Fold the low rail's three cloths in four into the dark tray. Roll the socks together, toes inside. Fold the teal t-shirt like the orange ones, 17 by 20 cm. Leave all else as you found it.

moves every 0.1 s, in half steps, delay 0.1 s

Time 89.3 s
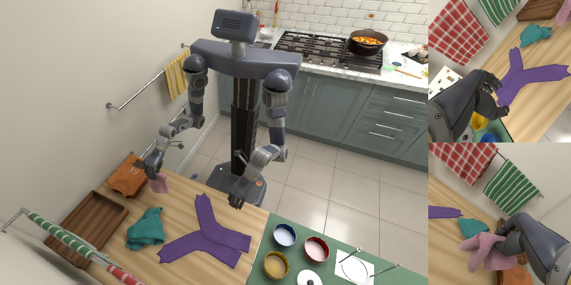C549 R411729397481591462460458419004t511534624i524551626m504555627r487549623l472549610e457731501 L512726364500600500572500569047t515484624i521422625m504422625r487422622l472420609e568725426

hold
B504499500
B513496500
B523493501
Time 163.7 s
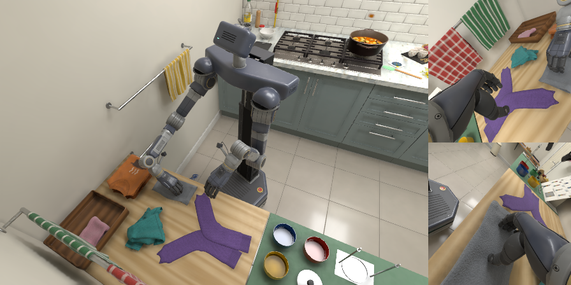C549 R424776409500600500590500456071t515504624i521590625m504590625r488591622l473587610e429717486 L485728377486599489577517562047t515484625i521422625m504422625r487422622l473420609e543745430

Rt500507500i500494500m500495500r500495500l499502499
Ri500494500m500495500l499503498
Rt500505500i500494500m500495500r500495500l499506498
Rt500505500i500495500m500495500r500495500l499508498
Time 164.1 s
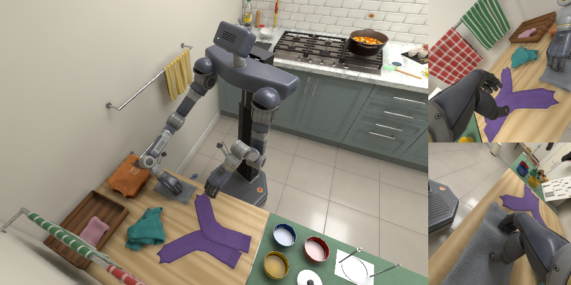C549 R424777409500600500590500456059t515511624i521585625m504585625r488585622l474583611e429717486 L485728377486599489577517562047t515484625i521422625m504422625r487422622l473420609e543745430

R499504504i500495500m500495500r500495500
Rt500505500i500495500m500495500r500495500
Ri500495500m500495500r500495500
R501504502t500504500i500495500m500495500r500495500
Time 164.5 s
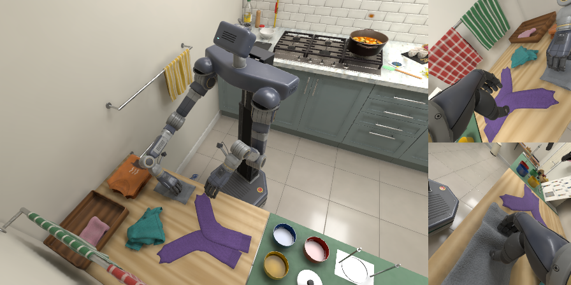C549 R424777409501600500590500456051t515514624i521580625m504580625r488579622l473590609e429717486 L485728377486599489577517562047t515484625i521422625m504422625r487422622l473420609e543745430

Rt500504500i500495500m500495500r500495500
Rm500496500r500495500
Rt500504500i500495500m500496500r500494500
Rm500496500r500494500
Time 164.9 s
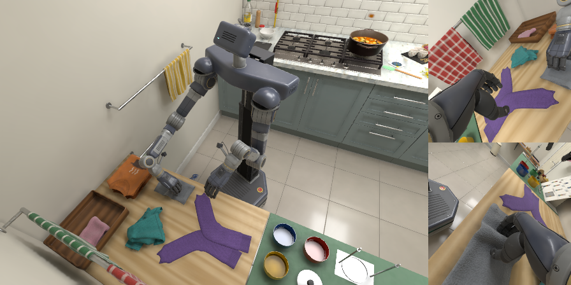C549 R424777409500600500590500456043t515517624i521575625m504574625r488573622l473590609e429717486 L485728377486599489577517562047t515484625i521422625m504422625r487422622l473420609e543745430

Rt500504500i500495500m500496500r500494500
Ri500495500m500496500r500494500
Rt500499500i500495500m500496500r500494500
Ri500495500m500496500r500494500
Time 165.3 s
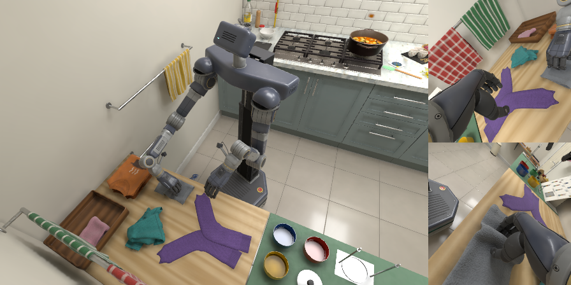C549 R424777409500600500590500456037t515518624i521571625m504570625r488565622l473590609e429717486 L485728377486599489577517562047t515484625i521422625m504422625r487422622l473420609e543745430

Ri500495500m500496500r500494500
Ri500494500m500496500r500494500
Ri500494500m500496501r500494499
Ri500494499m500496500r500494499
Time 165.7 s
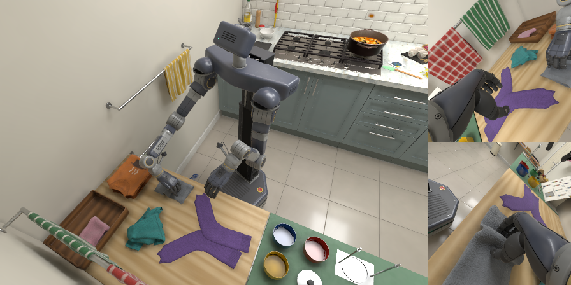C549 R425777409500600500590500456034t515517624i521567626m504565625r488558622l473590609e429717486 L485728377486599489577517562047t515484625i521422625m504422625r487422622l473420609e543745430

Ri500493499m500495500r500494500
Ri500494500m500495500
Ri500495500m500495500r500495500
Ri500494500m500495500r500496500
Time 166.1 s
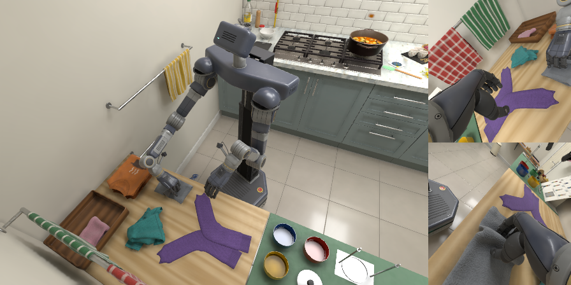C549 R425777409501600500590500456028t515517624i521561626m504560625r488551622l472590609e429717486 L485728377486599489577517562047t515484625i521422625m504422625r487422622l473420609e543745430

Ri500493499m500495500
Ri500493499m500495500
Ri500493499m500495500
R499504504m500495500
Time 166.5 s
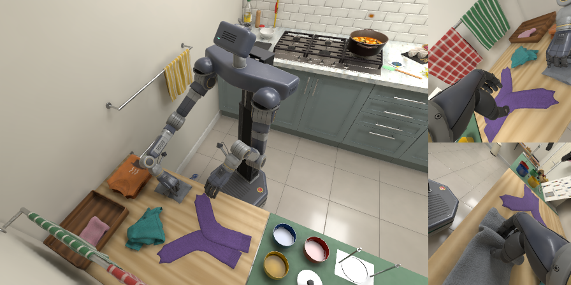C549 R425777409500600500590500456022t515517624i521554626m504554625r488547622l473590609e429717486 L485728377486599489577517562047t515484625i521422625m504422625r487422622l473420609e543745430

Ri500495499m500495500
Rt500505500i500499499m500499499
Rt501514498i500495498m501498498
Rt502522496i499491496m501496497l500499500
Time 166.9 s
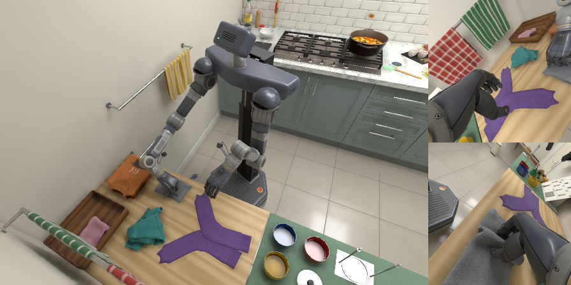C549 R425777409500600500590500456017t515517624i521550625m504549625r488547622l473590609e429717486 L485728377486599489577517562047t515484625i521422625m504422625r487422622l473420609e543745430

Rt502524495i499489496m501494498
Rm500494498l500499500
Rt502520495i499490496m500494498l500498501
Rt502521494i499489495m500493497
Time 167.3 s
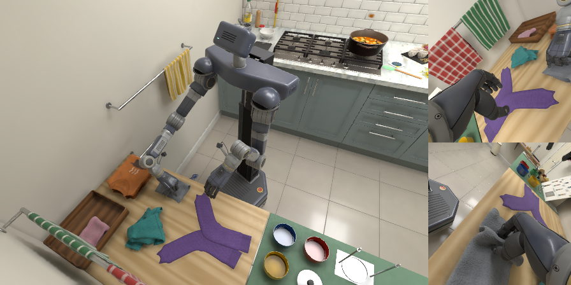C549 R424777409500600500590500456007t515525624i521547624m505548625r488547622l473589609e429717486 L485728377486599489577517562047t515484625i521422625m504422625r487422622l473420609e543745430

Rt502522494m501492497
R501502502i499489495l500501500
hold
Rt501523493
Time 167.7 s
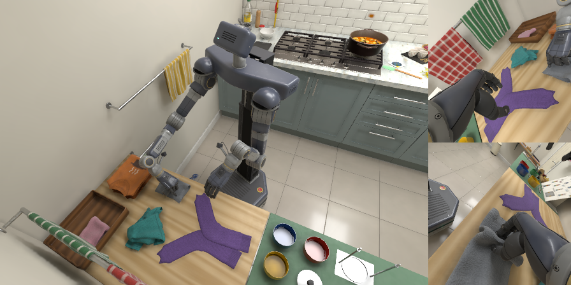C549 R424777409500600500590500456006t516525624i523546624m505547625r488547622l472588610e429717486 L485728377486599489577517562047t515484625i521422625m504422625r487422622l473420609e543745430

hold
R501504504
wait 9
R503506505
hold
R501504504
hold
hold
hold
hold
hold
hold
hold
hold
R501492502
R503486505
R503484505
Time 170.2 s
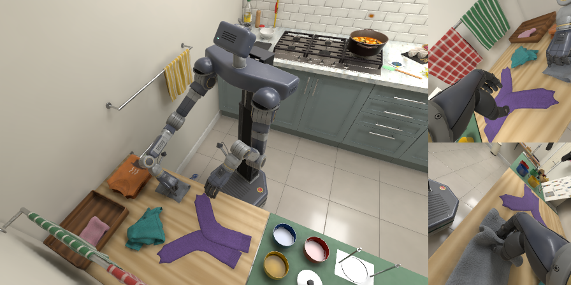C549 R424776409500600500590500456006t516526624i523546624m505547626r488547622l472588610e429717486 L485728377486599489577517562047t515484625i521422625m504422625r487422622l473420609e543745430

R501480502
R500478502
R501478502
R501478502
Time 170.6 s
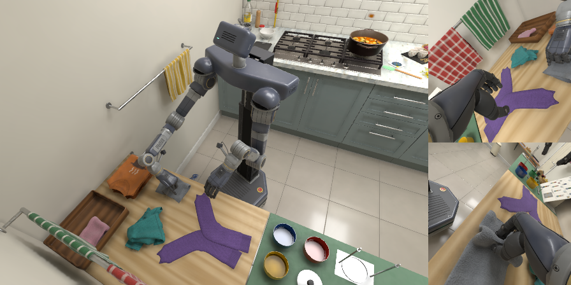C549 R424772409500600500590500456006t516526624i523546624m505547626r488547622l472588610e428717487 L485728377486599489577517562047t515484625i521422625m504422625r487422622l473420609e543745430

R501478502
R501478502
R501480502
R501480502
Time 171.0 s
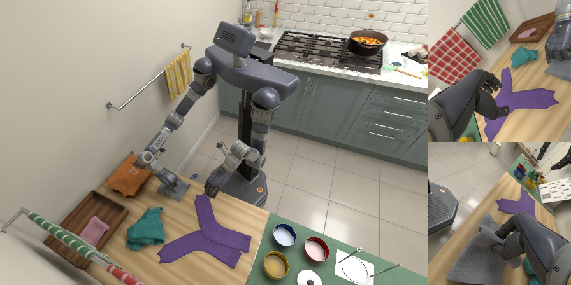C549 R424768410500600500590500456006t516526624i523546624m505547626r488547622l472588610e427717488 L485728377486599489577517562047t515484625i521422625m504422625r487422622l473420609e543745430

R501480502
hold
R501496502
hold
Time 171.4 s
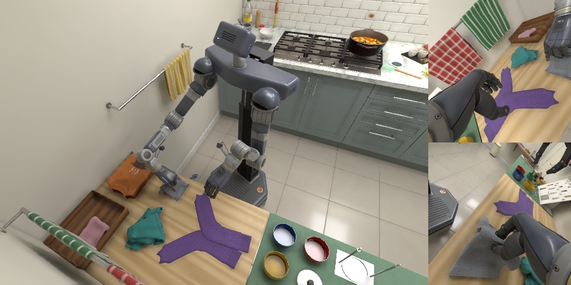C549 R424764410500600500590500456006t516526624i523546624m505547626r488547622l472588610e427716488 L485728377486599489577517562047t515484625i521422625m504422625r487422622l473420609e543745430

hold
R501484502
R502468500
R500462500
R500464502
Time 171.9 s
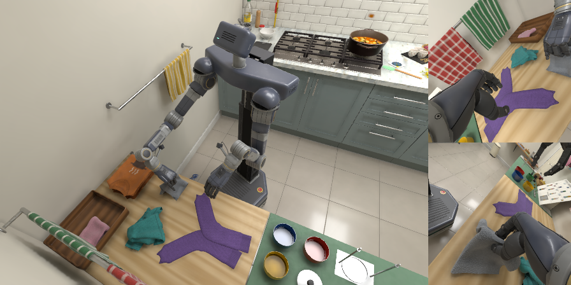C549 R424761410500600501590500456006t516526624i523546624m505547626r488547622l472588610e426715488 L485728377486599489577517562047t515484625i521422625m504422625r487422622l473420609e543745430

R501464502
R502464500
R502464500
R500464502
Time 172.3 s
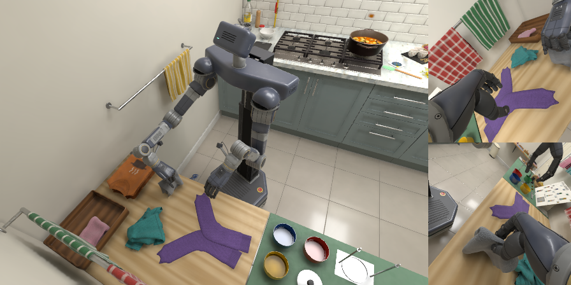C549 R424753409500600501590500456006t516526624i523546624m505547626r488547622l472588610e425714488 L485728377486599489577517562047t515484625i521422625m504422625r487422622l473420609e543745430

R491474510496512501500
R481484516494526500500e492518539
R477486519492532498500
R477486519492532498500
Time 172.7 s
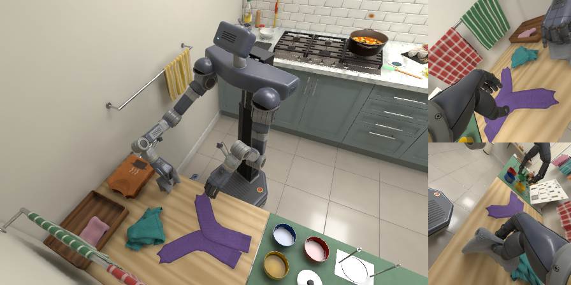C549 R422747411500600498585499447006t515526624i523546624m505547626r488547622l472588610e423715492 L485728377486599490577517562047t515484625i521422625m504422625r487422622l473420609e543745430

R479488519492532498500
R479488517492532498500
R479488517492532500500
R479486517492532500500
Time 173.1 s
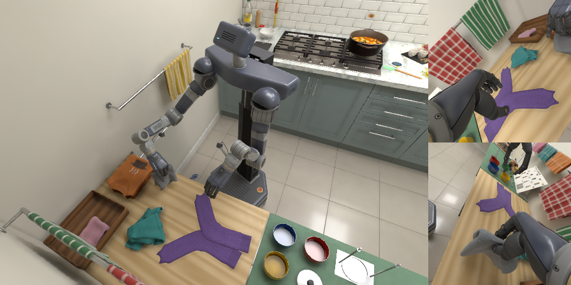C549 R417745414500600492569494428005t514526624i523546624m505547626r488547622l472588610e424721501 L485728377486599489577517562047t515484625i521422625m504422625r487422622l473420609e543745430

R477486519494532499500
R477488519494532499500m499493496
R479488517492530500500
R481488518492530500500
